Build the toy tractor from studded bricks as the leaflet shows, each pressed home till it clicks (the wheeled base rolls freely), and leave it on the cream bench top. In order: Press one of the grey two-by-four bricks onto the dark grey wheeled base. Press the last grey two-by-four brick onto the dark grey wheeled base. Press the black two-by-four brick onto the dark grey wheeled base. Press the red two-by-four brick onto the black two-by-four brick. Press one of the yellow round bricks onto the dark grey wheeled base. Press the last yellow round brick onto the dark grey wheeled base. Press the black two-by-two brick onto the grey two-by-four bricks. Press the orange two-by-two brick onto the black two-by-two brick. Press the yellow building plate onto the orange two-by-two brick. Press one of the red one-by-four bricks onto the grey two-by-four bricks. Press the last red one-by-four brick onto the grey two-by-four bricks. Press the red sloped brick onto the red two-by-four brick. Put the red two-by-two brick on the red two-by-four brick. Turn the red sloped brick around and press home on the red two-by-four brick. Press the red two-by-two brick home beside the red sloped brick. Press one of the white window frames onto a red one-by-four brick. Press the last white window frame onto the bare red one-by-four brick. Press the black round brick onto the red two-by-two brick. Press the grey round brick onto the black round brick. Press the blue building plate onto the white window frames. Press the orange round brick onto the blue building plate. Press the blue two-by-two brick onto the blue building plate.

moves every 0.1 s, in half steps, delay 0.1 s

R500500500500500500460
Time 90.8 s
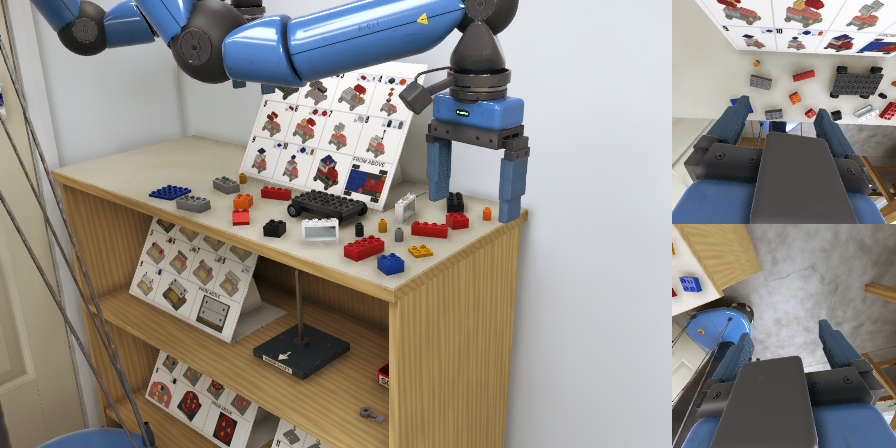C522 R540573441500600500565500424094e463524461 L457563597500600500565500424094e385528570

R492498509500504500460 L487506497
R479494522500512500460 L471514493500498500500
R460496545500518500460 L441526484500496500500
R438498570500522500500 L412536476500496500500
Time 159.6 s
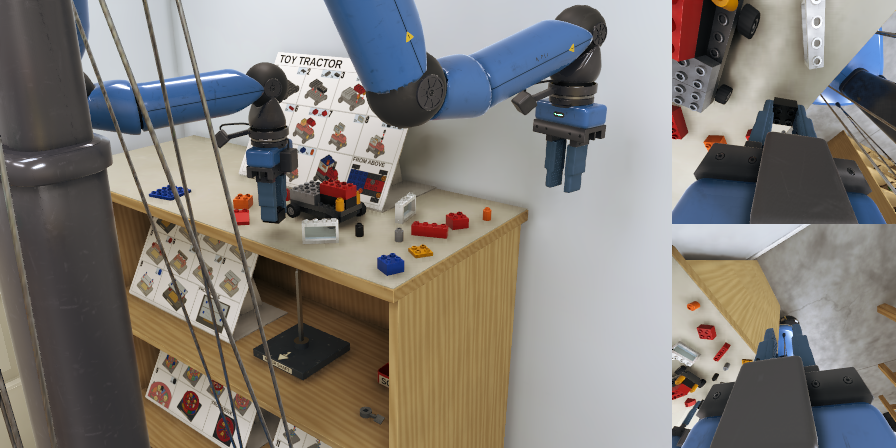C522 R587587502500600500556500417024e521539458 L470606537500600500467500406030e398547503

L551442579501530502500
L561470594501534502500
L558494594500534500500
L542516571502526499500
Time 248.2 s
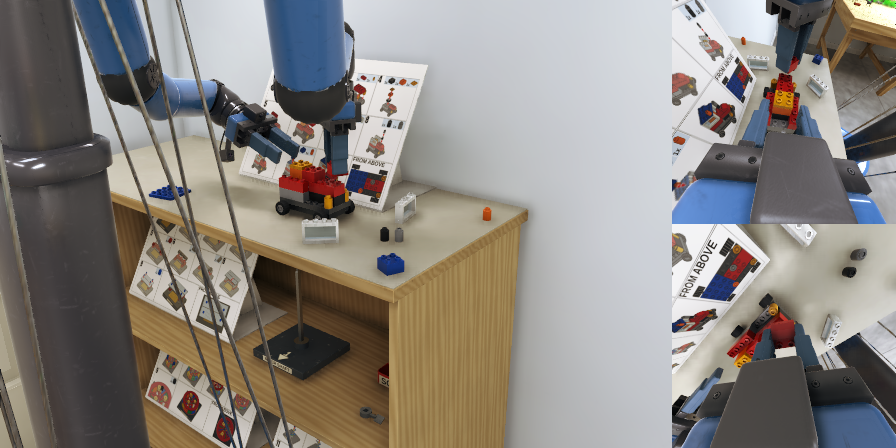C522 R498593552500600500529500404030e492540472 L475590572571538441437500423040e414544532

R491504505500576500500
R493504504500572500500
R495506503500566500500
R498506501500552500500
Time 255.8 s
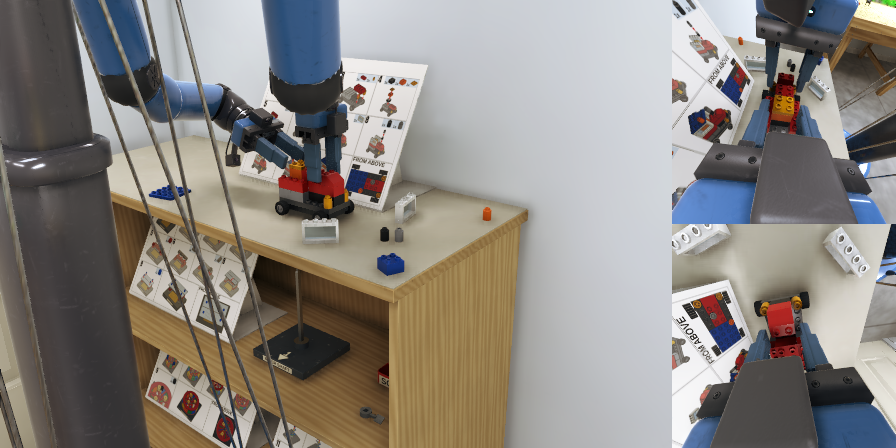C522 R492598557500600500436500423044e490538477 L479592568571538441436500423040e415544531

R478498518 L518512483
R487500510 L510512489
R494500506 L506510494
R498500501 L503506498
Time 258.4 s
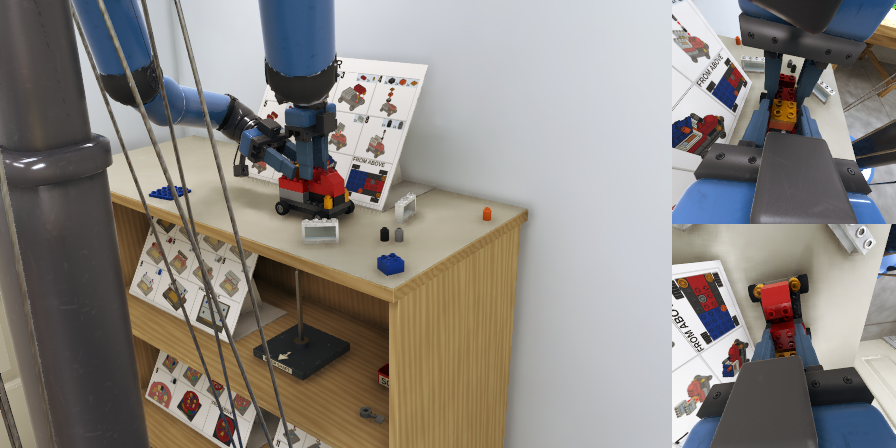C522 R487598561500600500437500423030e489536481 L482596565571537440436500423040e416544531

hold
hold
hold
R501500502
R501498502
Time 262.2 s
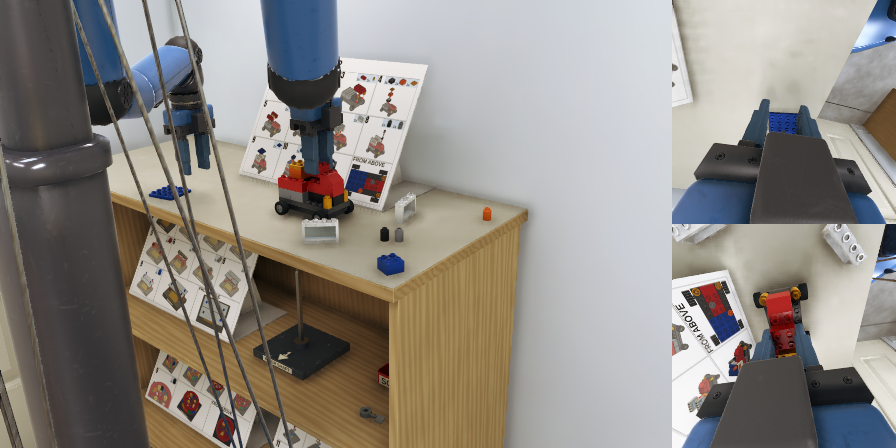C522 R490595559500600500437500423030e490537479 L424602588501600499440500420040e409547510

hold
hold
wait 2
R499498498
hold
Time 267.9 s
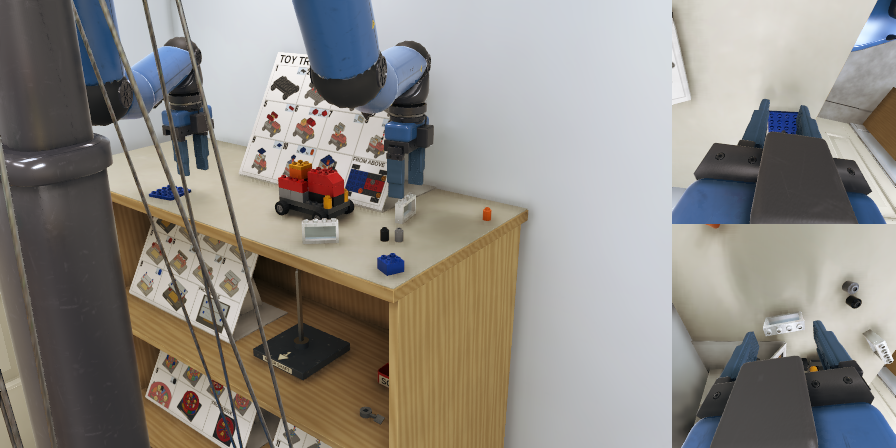C522 R531603552499600500451500413079e504536477 L424603588500600500440500420040e409547510

hold
R500506500
R498514501
R498522501
R500526500502498499500
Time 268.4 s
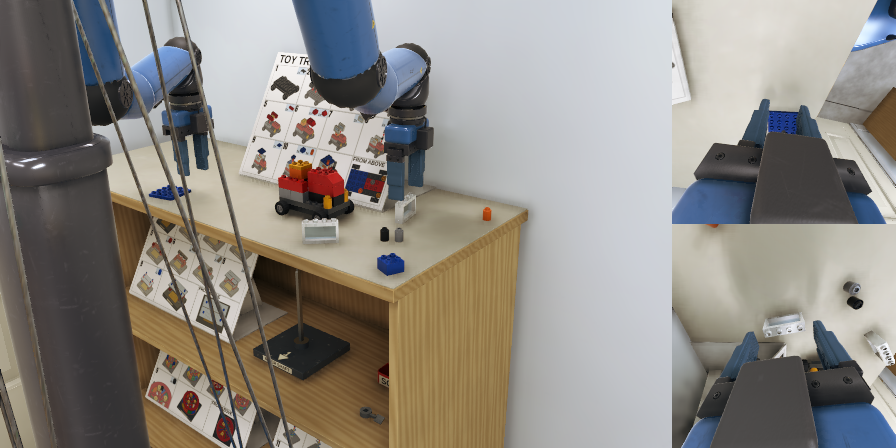C522 R531605552500600500451500413079e504536478 L424603588500600500440500420040e409547510

R499524498
R499518498500500500460
R500510500500500500460
R500504500500500500460
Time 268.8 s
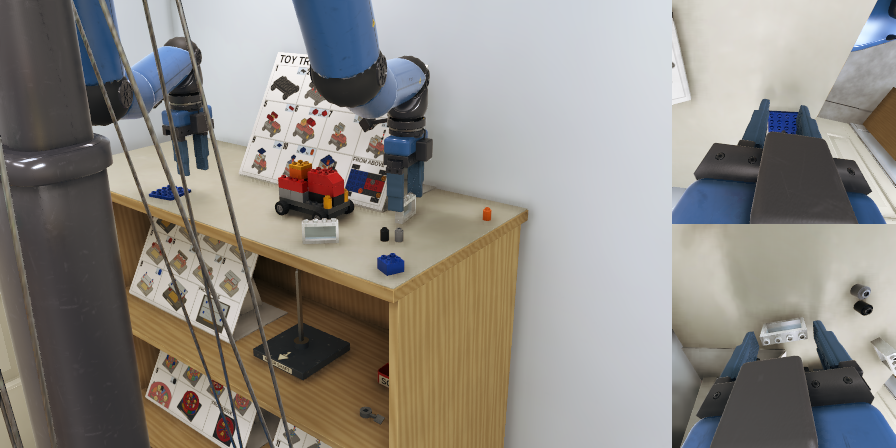C522 R531610552500600500452500412079e504536478 L424603588500600500440500420040e409547510

R500502500500500500460
R500502500500500500490
R500502500500500500490
R500502500500500500490
hold
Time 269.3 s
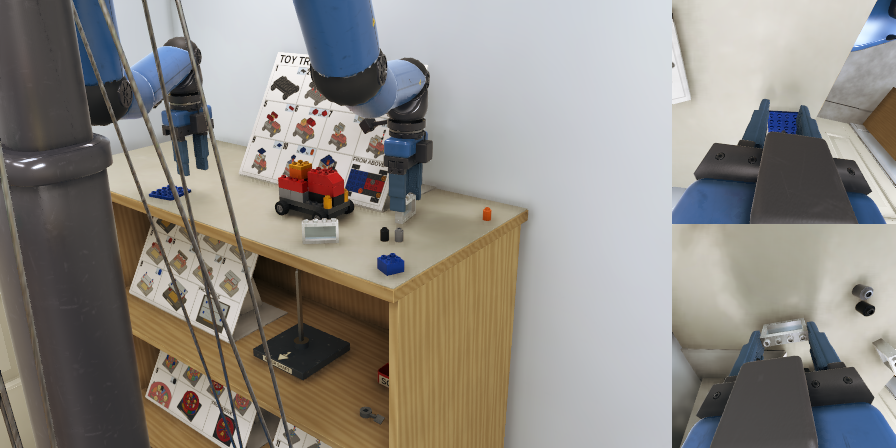C522 R531611552500600500452500412062e504536478 L424603588500600500440500420040e409547510

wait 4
R499480498
R497452499500498500500
R490420503500488500500
R477398509500474500500
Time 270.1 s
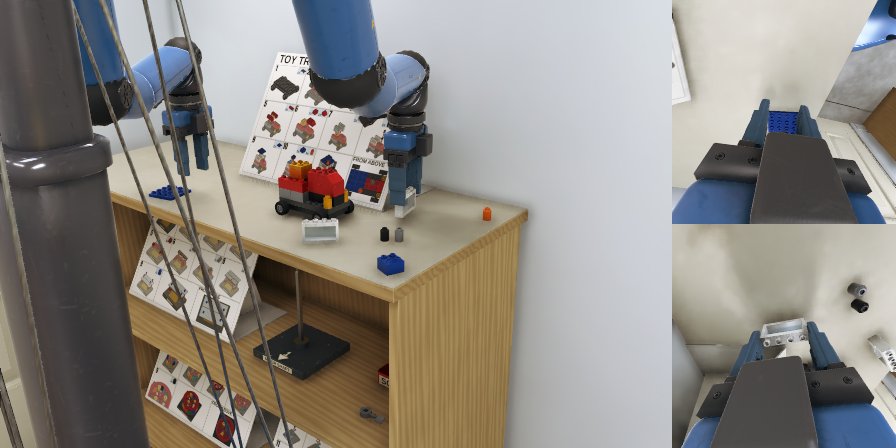C522 R530606552500600501452501412062e504537477 L424603588500600500440500420040e409547510

R451398520497454499500
R425414530497436499500
R409434538498426501500
R402452542500422500500
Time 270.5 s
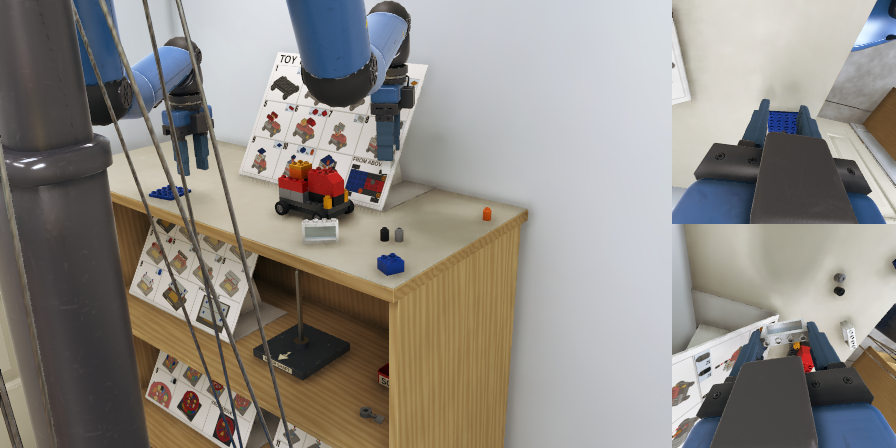C522 R523587555501600500477500403062e500536479 L424602588500600500440500420040e409547510

R400468543500420500500
R401478540499422503500
R407494539499424503500
R418510535500430500500
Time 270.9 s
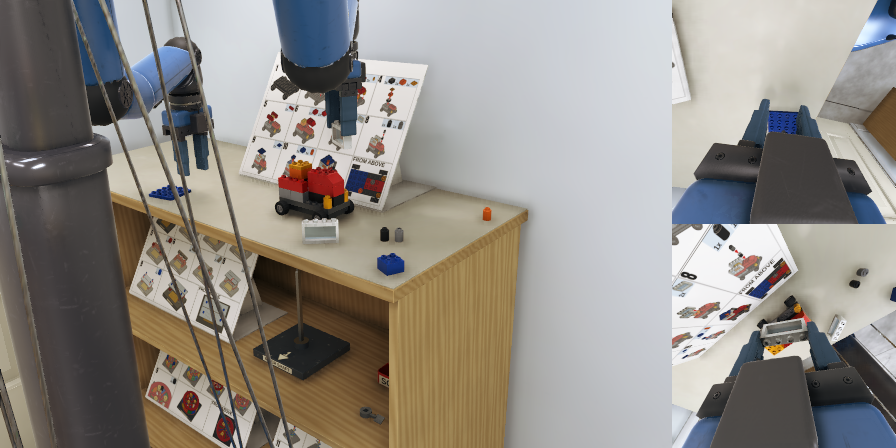C522 R498577566500600500543500410062e493532487 L424603588500600500440500420040e409547510

R443526522500448500500
R469536511501466502500
R489532504501484502500
R498520501
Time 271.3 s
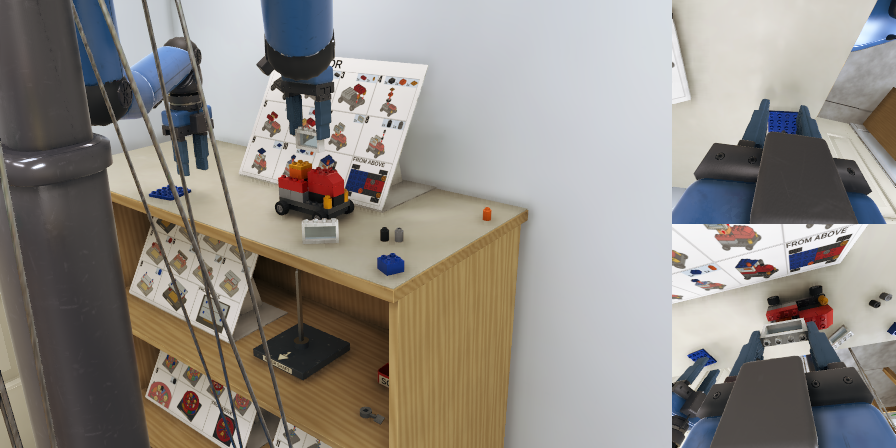C522 R485582571500600499576500434062e488529491 L424603588500600500440500420040e409547510

R500508500
R500502500502500499500
hold
R500500500500500500500
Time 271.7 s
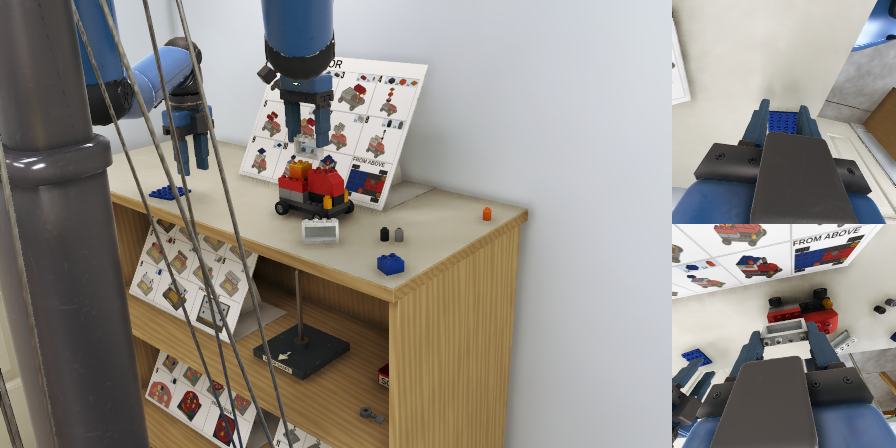C522 R485585571500600500577500436062e488529491 L424603588500600500440500420040e409547510

hold
R502500499
R501510497
R501520497
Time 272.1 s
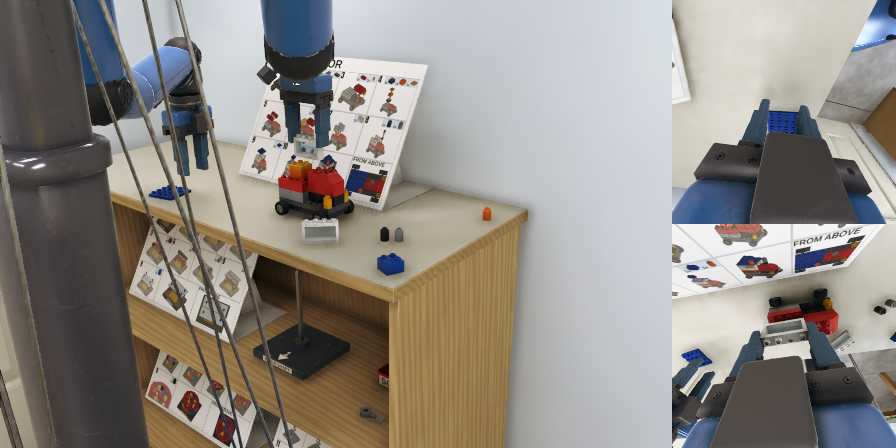C522 R485585571500600500577500436062e488529491 L424603588500600500440500420040e409547510

R498524497
R498522497501500502500
R498518497
R499512498
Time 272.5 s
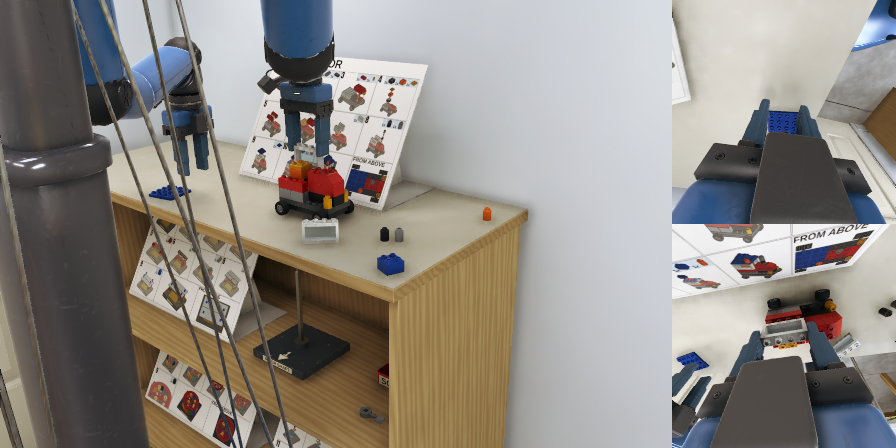C522 R485590571500600500577501436062e488530491 L424603588500600500440500420040e409547510

R500506500
R500504500
hold
R500502500
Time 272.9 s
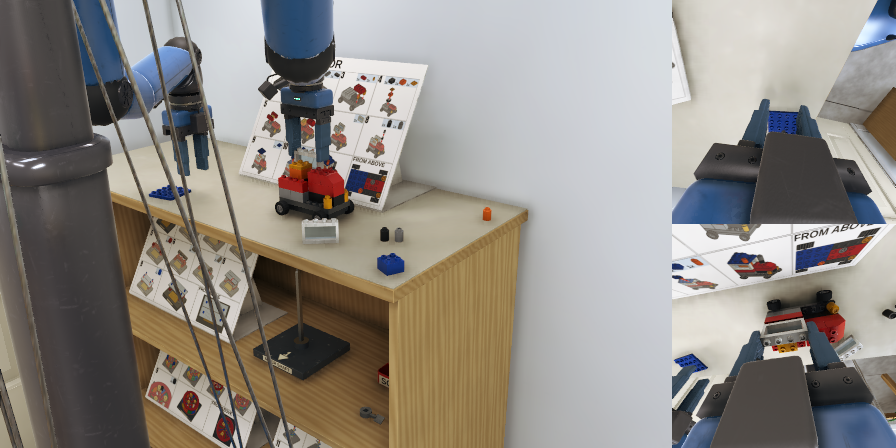C522 R485592571499600500577501436062e488530491 L424603588500600500440500420040e409547510

R500502500
R500502500
R499504498
R499506498
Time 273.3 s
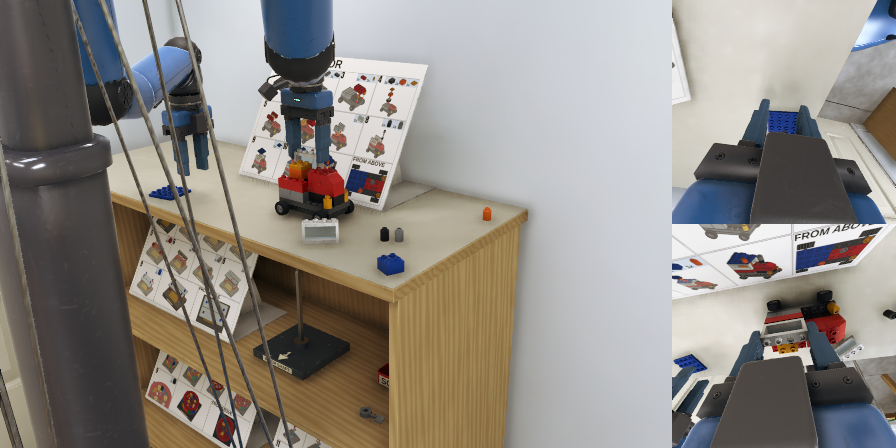C522 R485592571499600500577501436062e488530491 L424603588500600500440500420040e409547510

R499512498
R499518498
R501520497
R501522497
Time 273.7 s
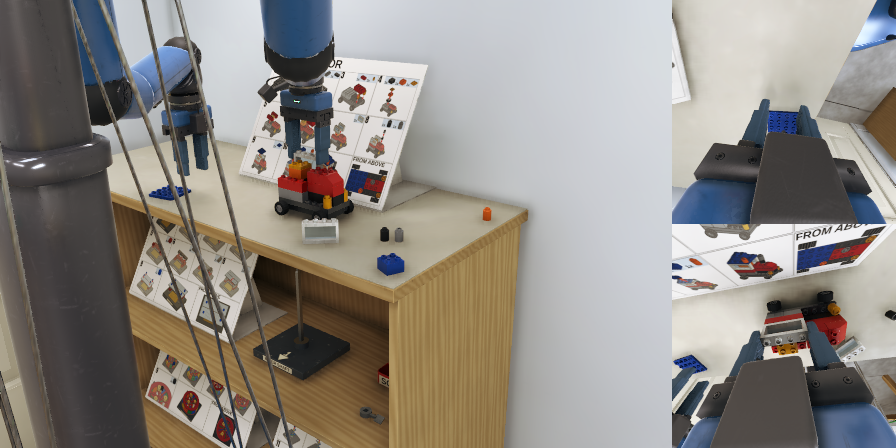C522 R485593571499600501577501436062e488529491 L424602588500600500440500420040e409547510

hold
R502520496
R502512496
R502504496
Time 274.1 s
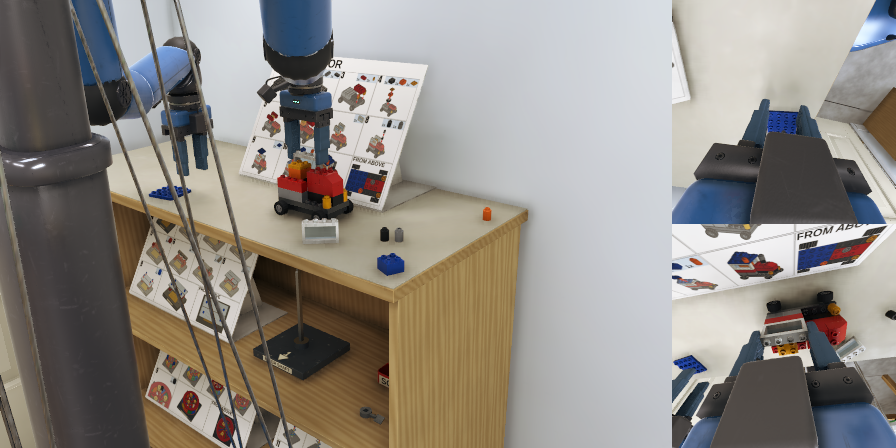C522 R484593571500600501577501436062e488529491 L423602588500600500440500420040e409547510

R501502497
hold
hold
hold
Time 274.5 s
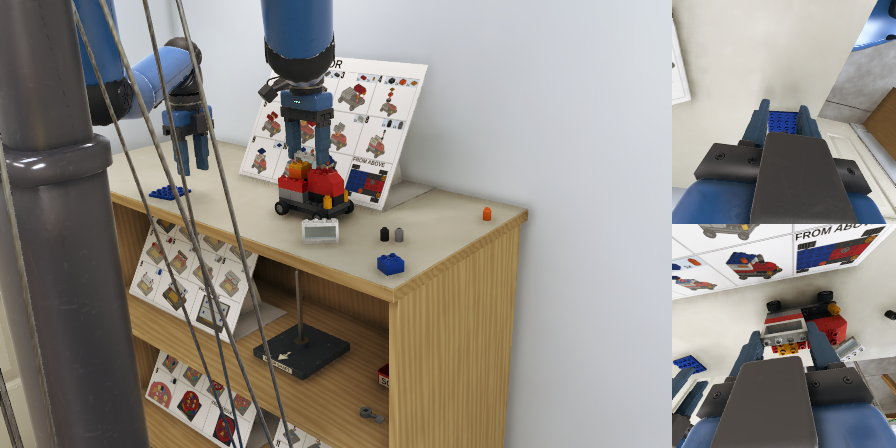C522 R485593571499600500577501436062e488530491 L424603588500600500440500420040e409547510

hold
hold
hold
R499500498500500500510
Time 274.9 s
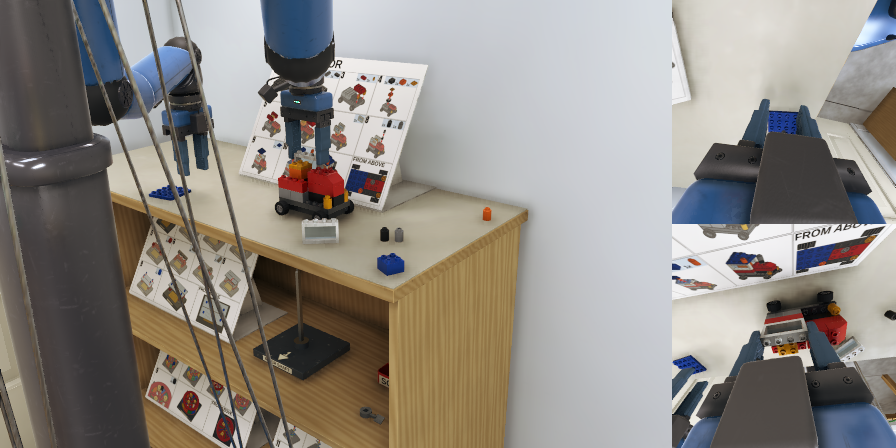C522 R485593571499600501577501436062e488530491 L424602588500600500440500420040e409547510

hold
hold
hold
R500500500
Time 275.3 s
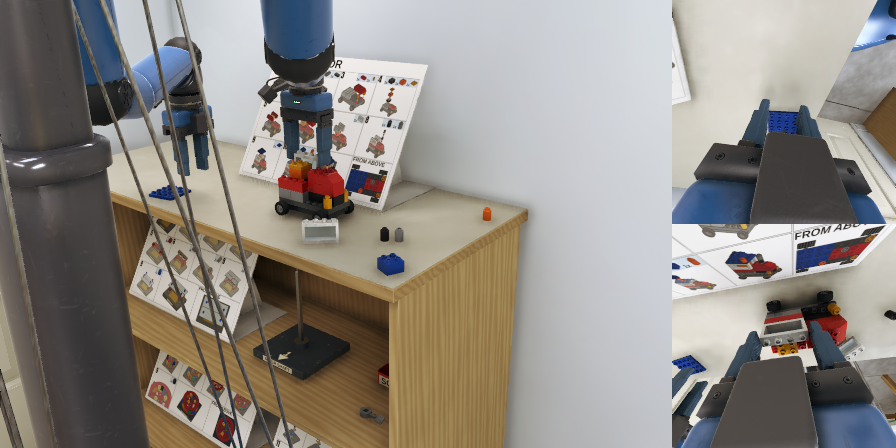C522 R485593571500600501577501436072e488530490 L424603588500600500440500420040e409547510

hold
R500494500
R500478500
R501462497500498500500
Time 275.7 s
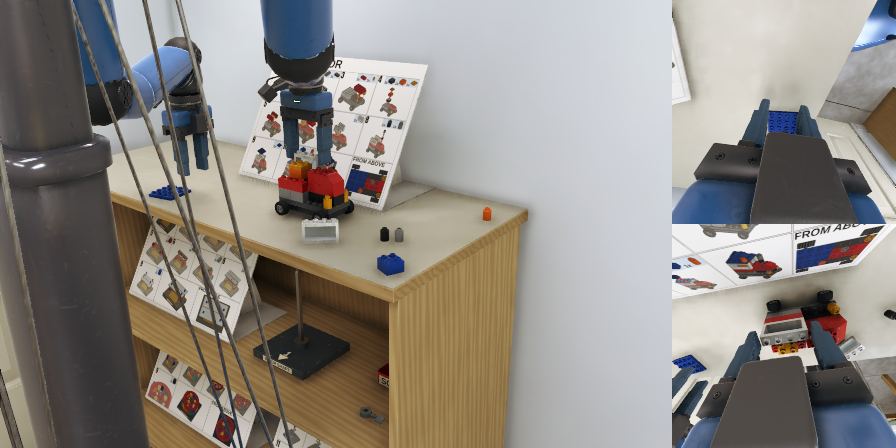C522 R485592570499600501577501436072e488530490 L424603588500600500440500420040e409547510

R502450485500490500500
R505450465500482500507
R510466434498470501500
R514486406497458499500
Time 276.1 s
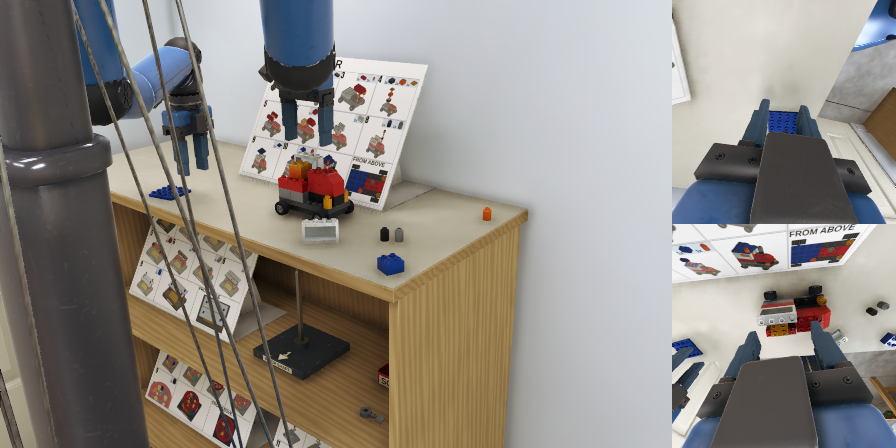C522 R485582565499600501583501444072e488532487 L424603588500600500440500420040e409547510

R515506391499454498500
R515524389500456500500
R516540390500456500500
R514552401499458498500
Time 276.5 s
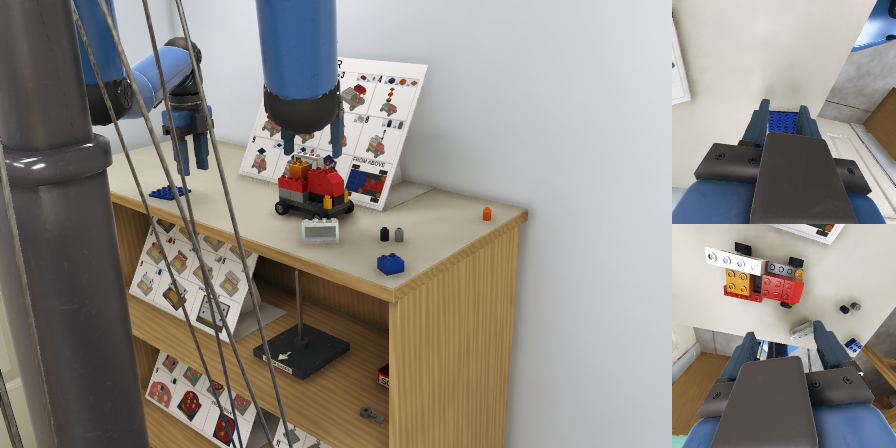C522 R489584542499600501597501475079e489542467 L424602588500600500440500420040e409547510

R511564421497464499500
R509568444498474501500
R504558467500484500500
R501544486499492498500
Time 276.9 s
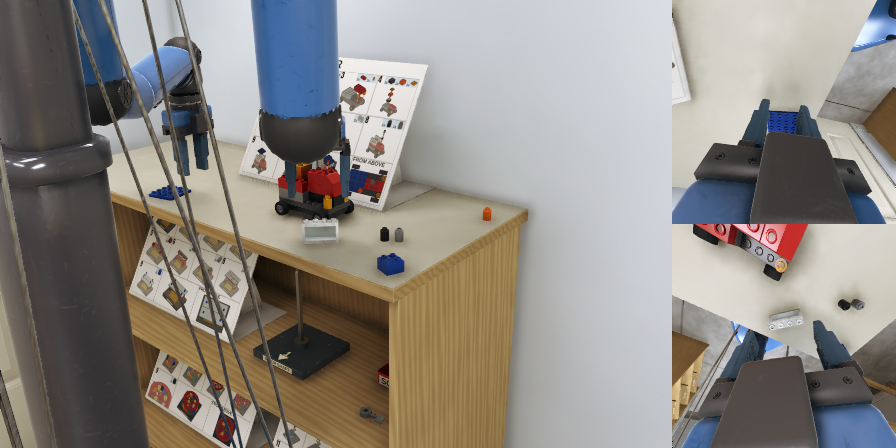C522 R491598526499600500600501499079e490547448 L424602588500600500440500420040e409547510

R500526496500496500500
R501514497500498500500
R500506500
hold
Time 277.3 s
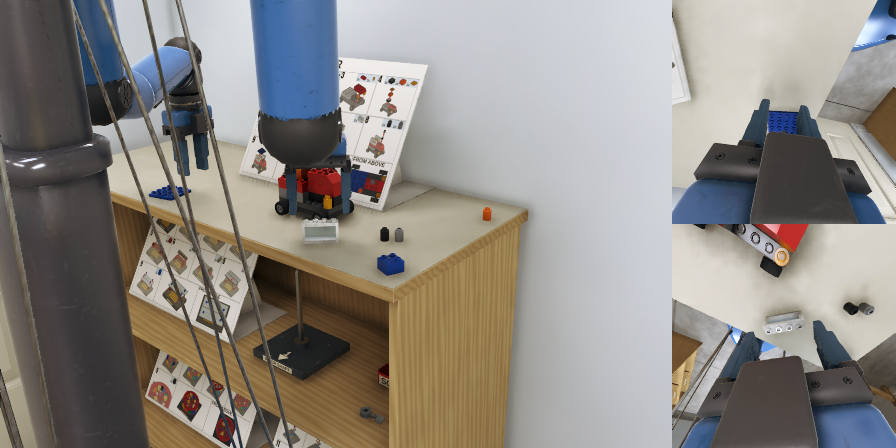C522 R491603525500600500600500502079e490547445 L424603588500600500440500420040e409547510

hold
R500506500
R500514500
R500522500
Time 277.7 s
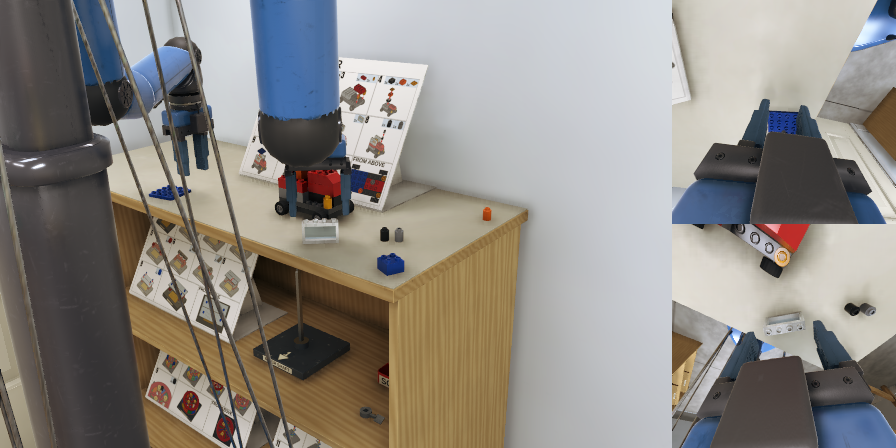C522 R491605525500600500600500502079e490547445 L424603588500600500440500420040e409547510

R501524502
R500522500
R500518500500500500460
R500512500500500500460
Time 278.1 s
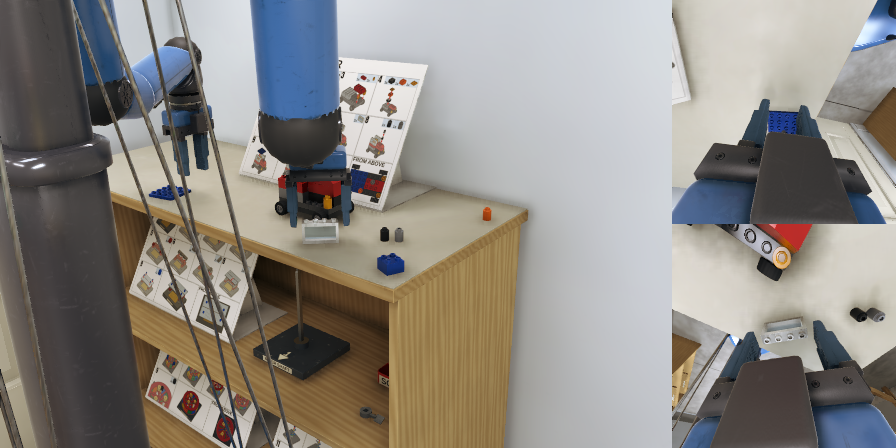C522 R491610525500600500600500502079e490547446 L424603588500600500440500420040e409547510

R500504500500500500460
hold
R500500500500500500460
R500500500500500500490
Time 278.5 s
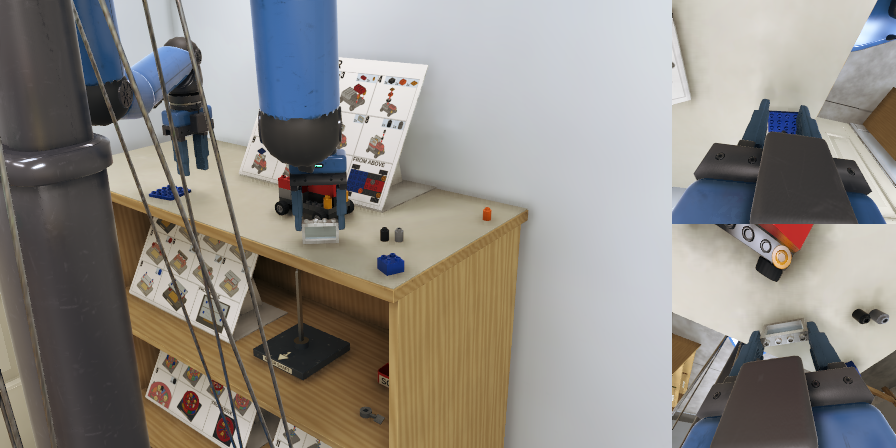C522 R491611525500600500600500502063e490547446 L424603588500600500440500420040e409547510

R500500500500500500490
R500500500500500500490
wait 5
R501482497
R500462500
R496446505500506500500
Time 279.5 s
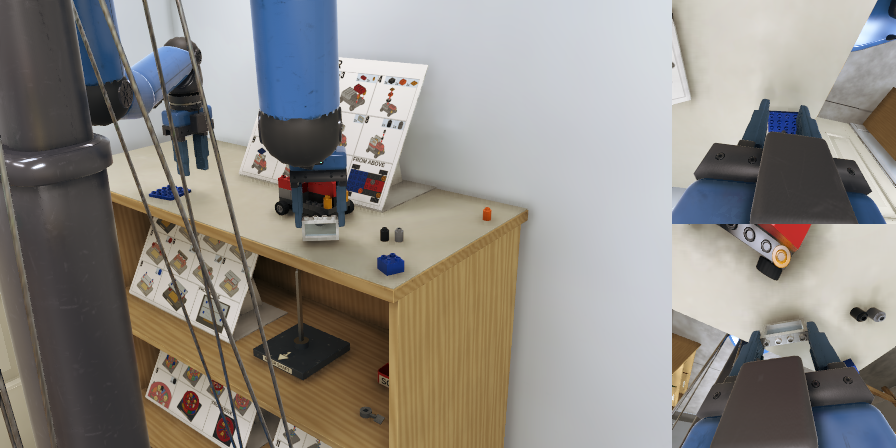C522 R491608525500600500600500502062e490547446 L424603588500600500440500420040e409547510

R489436513500516500500
R477436539500530500500
R463440566500544500500
R459442585500550500500
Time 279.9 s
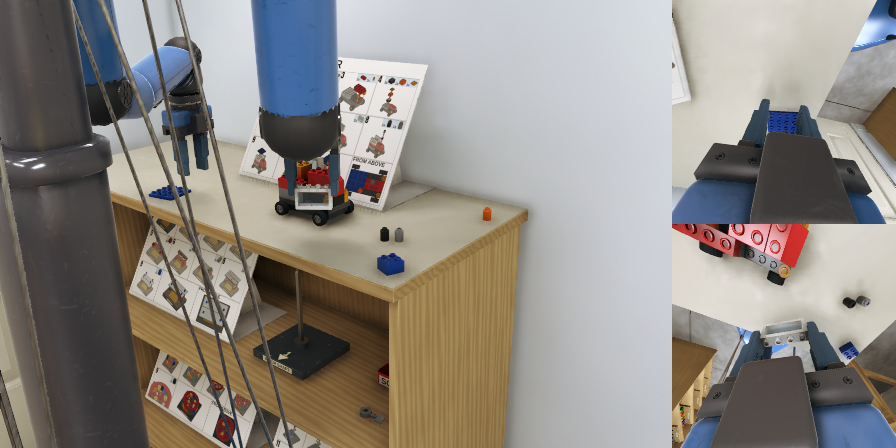C522 R487595531500600500599500485062e489546450 L424602588500600500440500420040e409547510

R462442592500548500500
R466444592500546500500
R472450586501542502500
R480466572501534502500
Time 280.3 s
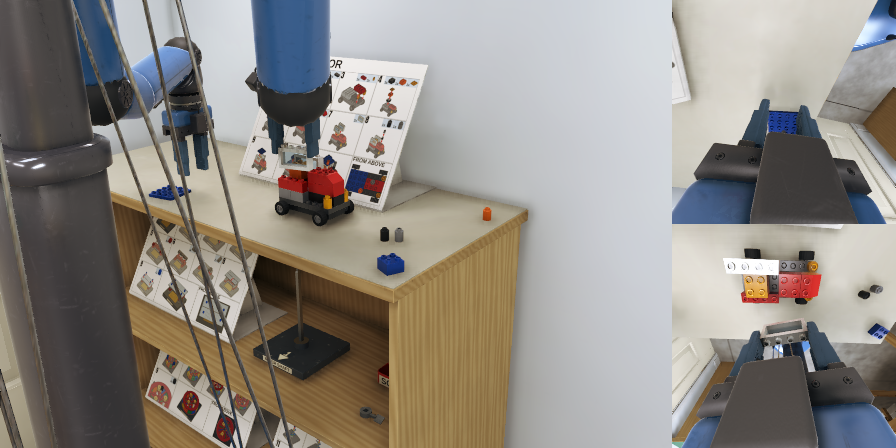C522 R479582551500600500587500451062e487541471 L424603589500600500440500420040e409547510

R487484552500528500500
R493510527500516500500
R499528510503506501500
R501528502
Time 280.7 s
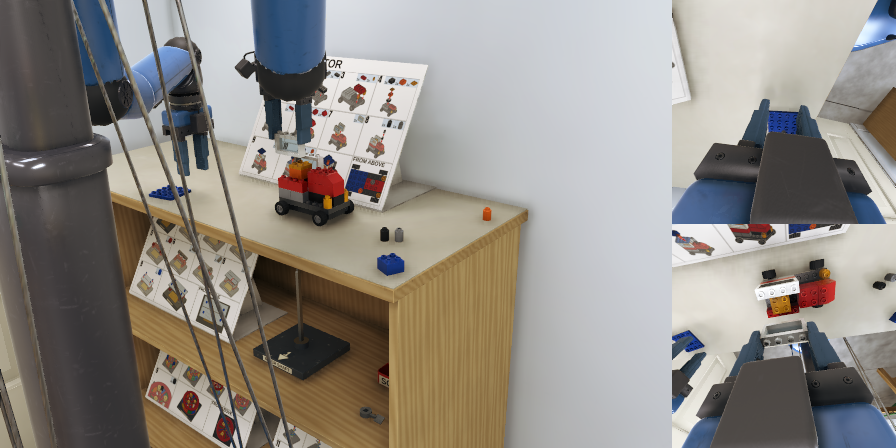C522 R477581561500600499577500436062e485535483 L424603588500600500440500420040e409547510

R501518497500500500500
R499508498
hold
hold
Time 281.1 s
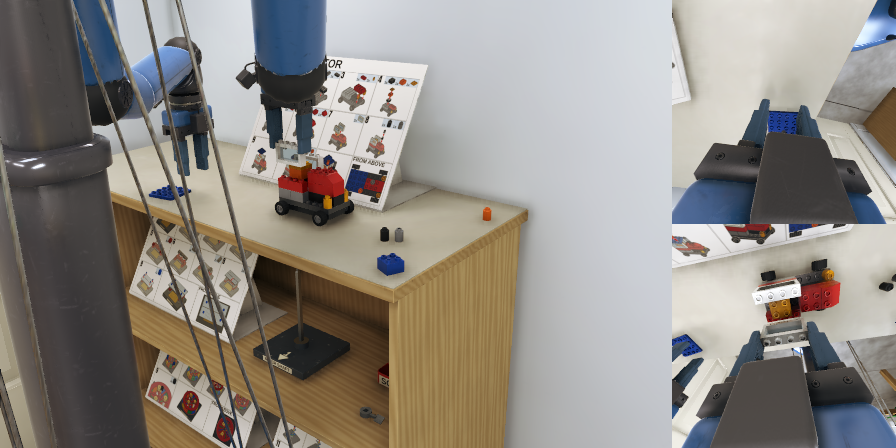C522 R477585561500600500577500436062e485535482 L424602588500600500440500420040e409547510

hold
R502510499
R502520499
R503524501
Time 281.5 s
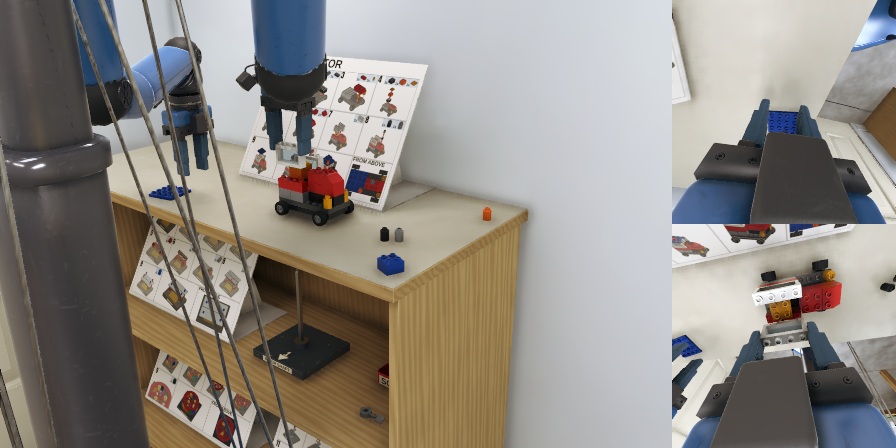C522 R477587561500600500577500436062e485535482 L424603588500600500440500420040e409547510

R502524503
R501518502
R500510500
R500506500
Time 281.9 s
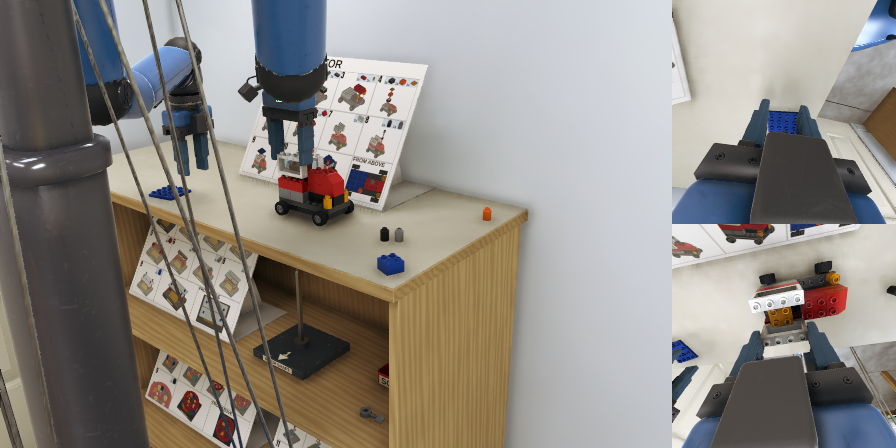C522 R477591561500600500577500436062e485535482 L424603588500600500440500420040e409547510

R500504500
R500502500
R500502500
R500502500
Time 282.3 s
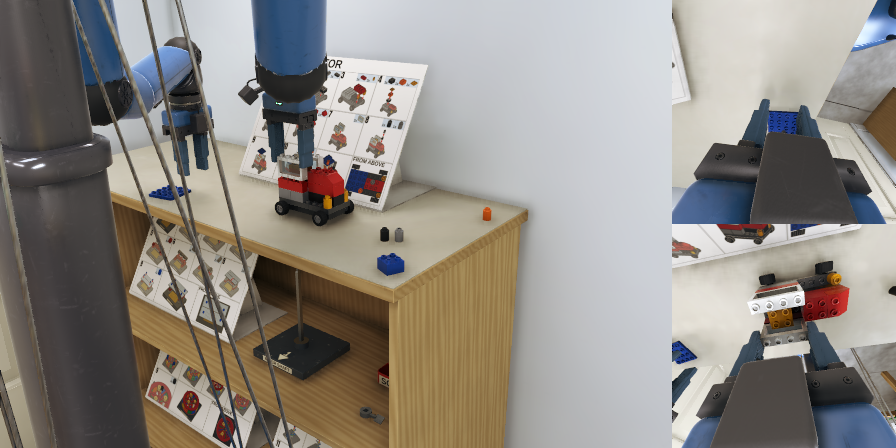C522 R477592561500600500577500436062e485535482 L424603588500600500440500420040e409547510

R500502500
R500504500
R500506500
R500512500
